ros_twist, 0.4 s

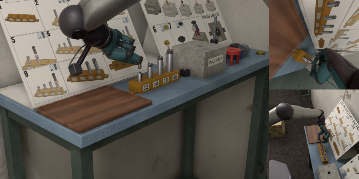R 544 -232 77, -73 -55 -40, 67 -67 -31, 0, tips 18 35 106, 19 54 109, 7 45 66, -10 41 59, -21 41 53. Camera 87 649 364, 45 -82 -34, -88 -48 0

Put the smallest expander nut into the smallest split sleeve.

twist: {linear: {x: 0.000, y: -0.001, z: -0.025}, angular: {x: -0.03, y: -0.09, z: 0.00}}
gripper: {position: 0.000}
thumb: {thumb_x: 0.000, thumb_y: 0.000, thumb_z: 0.000}
index: {index_x: 0.000, index_y: 0.000, index_z: 0.000}
middle: {middle_x: 0.000, middle_y: 0.000, middle_z: 0.000}
ring: {ring_x: 0.000, ring_y: 0.000, ring_z: 0.000}
little: {little_x: 0.000, little_y: 0.000, little_z: 0.000}
